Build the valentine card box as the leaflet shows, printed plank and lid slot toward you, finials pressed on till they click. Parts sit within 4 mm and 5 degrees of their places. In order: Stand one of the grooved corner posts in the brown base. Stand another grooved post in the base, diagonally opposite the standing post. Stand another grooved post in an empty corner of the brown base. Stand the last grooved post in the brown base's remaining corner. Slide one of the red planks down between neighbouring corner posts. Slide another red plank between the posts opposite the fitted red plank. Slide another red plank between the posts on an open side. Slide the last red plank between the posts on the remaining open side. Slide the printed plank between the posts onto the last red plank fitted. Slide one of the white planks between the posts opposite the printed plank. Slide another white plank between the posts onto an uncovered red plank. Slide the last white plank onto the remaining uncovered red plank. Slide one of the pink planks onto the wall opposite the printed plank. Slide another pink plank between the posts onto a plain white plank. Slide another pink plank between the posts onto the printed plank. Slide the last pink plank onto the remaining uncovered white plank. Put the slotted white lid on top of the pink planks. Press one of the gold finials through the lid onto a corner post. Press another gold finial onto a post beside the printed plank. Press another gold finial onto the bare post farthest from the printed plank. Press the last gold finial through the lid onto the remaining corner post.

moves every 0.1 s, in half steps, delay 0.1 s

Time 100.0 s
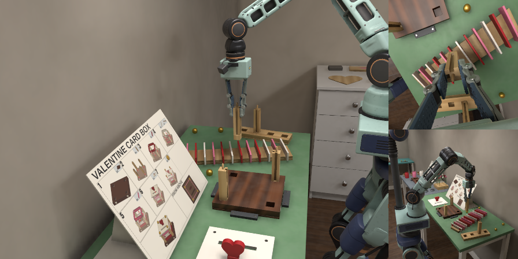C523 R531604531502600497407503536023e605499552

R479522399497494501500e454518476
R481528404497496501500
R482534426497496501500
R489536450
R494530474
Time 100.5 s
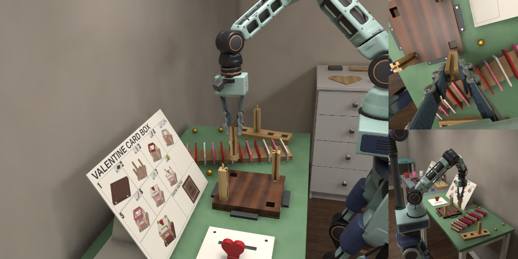C523 R526612507502600496405503531023e593504546

R499522490
R500512500
hold
hold
hold
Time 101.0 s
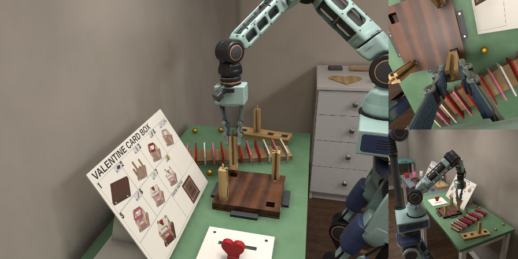C523 R525616505502600495405503531023e592505546

R497512498499498497500
R495526497
R497528498
R500518500
R501512503
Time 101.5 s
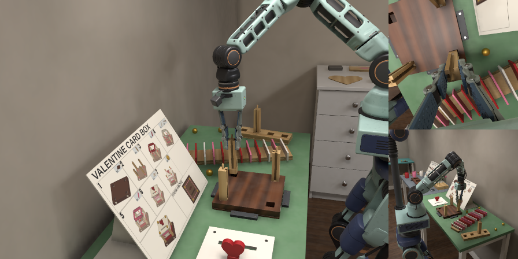C523 R524621504503600495405504530023e589508546

R497508505
R499508502502500501500
R503508495505500503500
R504514493507500504500
R504520493505500503500
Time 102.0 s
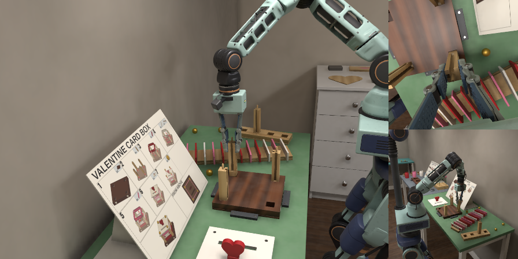C523 R525623504502600497405502531023e588508544

R502518497
R501514498
hold
hold
hold
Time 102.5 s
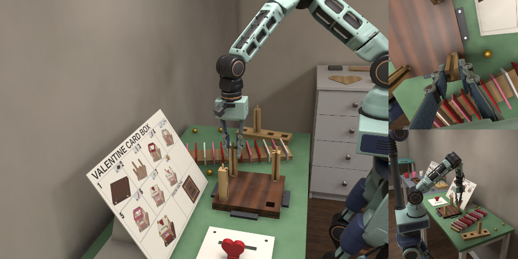C523 R525627504501600499405501531023e587509543

R500500500500500500513
hold
hold
hold
hold
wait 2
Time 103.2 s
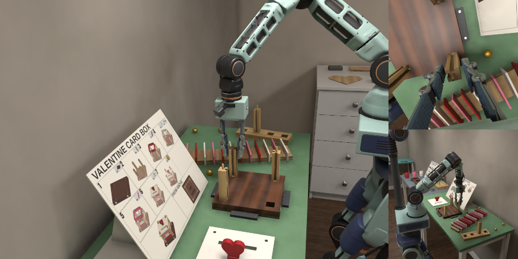C523 R525627504501600499405501531036e587509543

hold
R500480500
R502458501
R504430509e533472507
R508414523e544464511
R518422549500504500500e555462517
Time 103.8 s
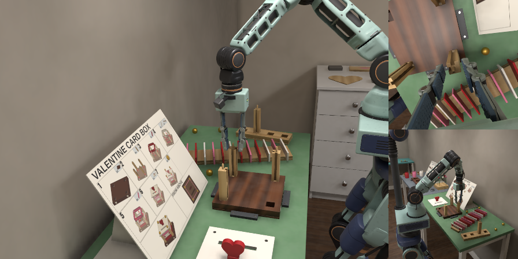C523 R526616505500600499405501531036e594503544

R528442576501506498503
R535464593499506497500
R536478599498506499500
R540488601500506500500
R540492601
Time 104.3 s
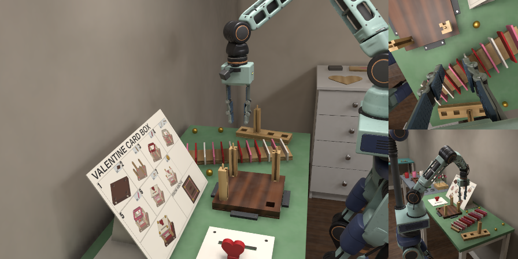C523 R534604527500600499407501536039e611495551

R538496600501504498500
R537500601501506498500e544498527
R538506600503508499503e541502530
R538508600503506499500
R538510600500506500500
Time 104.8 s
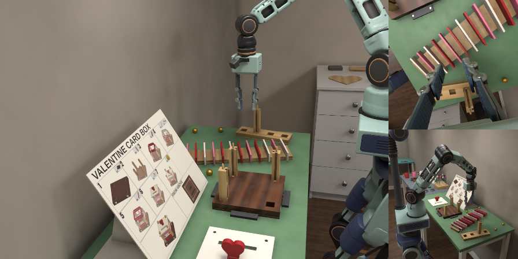C523 R545604554500600499409500540042e623494558

R537512601500506500500
R538516600503506499500
R537520597503506499500
R534524590
R532528582500504500500
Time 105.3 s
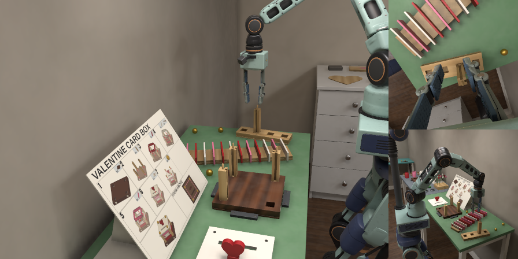C523 R555608581500600499411500545042e631498566

R521528556
R511522529503502499500e506516517
R503512511e502508508
R501504503
hold
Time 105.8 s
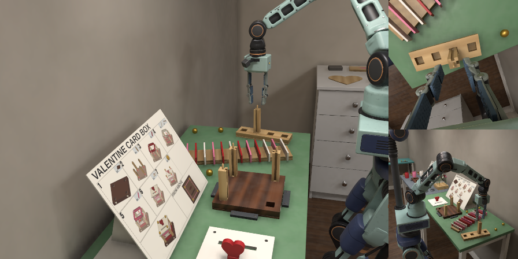C523 R559613592500600500411500546042e633501571

hold
R500518500
R500538500
R500554500
R501558498
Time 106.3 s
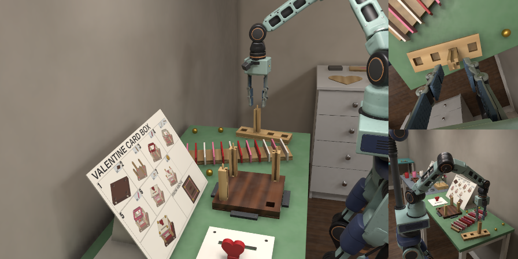C523 R559619592501600500411500547042e630504573

R501544498
R500526500
hold
R500504500
hold
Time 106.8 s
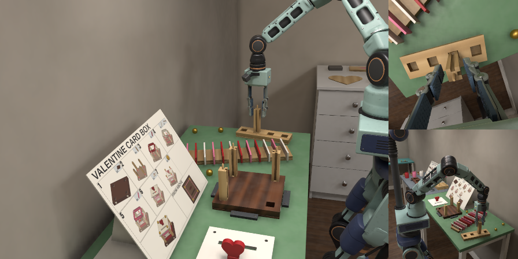C523 R559627592500600500411500546042e628507575

R500500500499500502460
R500498500499500502460
R500498500500500500460
R500500500500500500466
hold
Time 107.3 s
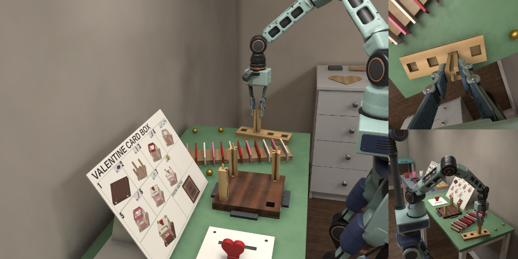C523 R559627592500600500411500546023e629507575

hold
hold
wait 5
R499502502
hold
hold
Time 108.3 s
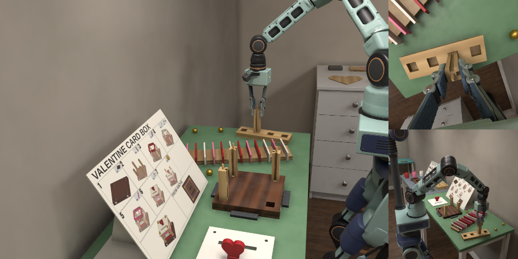C523 R559627592500600499411500546023e629507575

R500482500
R498458499
R498428495
R499410486500502500500
R495416456500510500500e517456454
